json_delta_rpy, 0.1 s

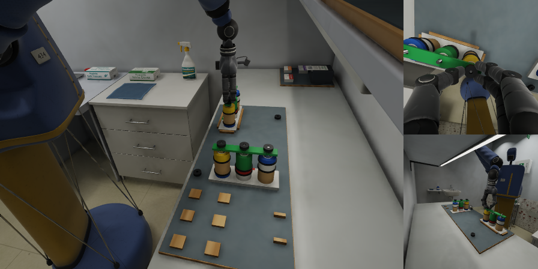R 785 -8 164, 0 -1 -100, -19 -98 1, 18, tips 0 -23 176, 15 18 178, -15 17 178. Camera 561 -896 600, 9 82 -56, 98 -16 -8

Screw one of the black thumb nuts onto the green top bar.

{"arm": {"rotation": {"roll": -0.1, "pitch": -0.1, "yaw": -11.0}, "grip": 0.02}}
